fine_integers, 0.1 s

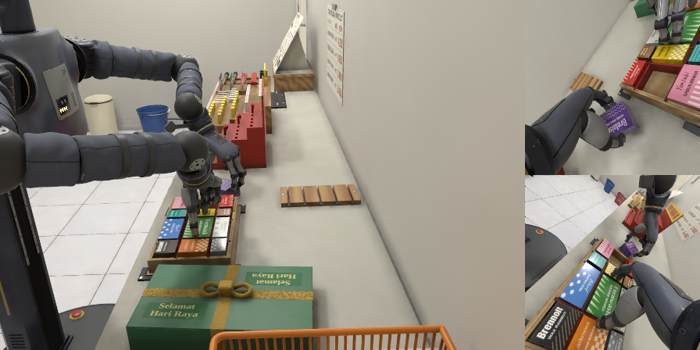R 450 -202 63, 0 0 -100, -2 100 0, 87, tips 15 -4 124, 24 98 125, 7 99 125, -10 43 56, -22 42 51. L 480 41 41, 0 0 -100, -88 48 0, 55, tips 15 -12 124, 24 -83 126, 6 -82 125, -10 -40 66, -21 -40 60. Base. Camera 629 -1097 535, -4 92 -38, 100 2 -4
45027,-20232,6323,-346,31403,61,8738,1465,-384,12408,2394,9846,12500,655,9863,12522,-1039,4319,5582,-2198,4167,5109,47974,4106,4115,15980,-27042,-46,5539,1532,-1214,12414,2368,-8260,12550,589,-8247,12546,-975,-4010,6577,-2096,-3953,5952,0,0,0

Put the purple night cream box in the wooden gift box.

45381,-21411,9107,-209,31406,62,9600,1465,-1084,12308,2394,10346,12500,655,10463,12522,-1039,4119,5982,-2098,3967,5309,47988,4100,4000,15979,-27047,-39,5550,1532,-1114,12414,2368,-8260,12450,689,-8247,12546,-983,-4032,6545,-2071,-3939,5895,5,-4,1
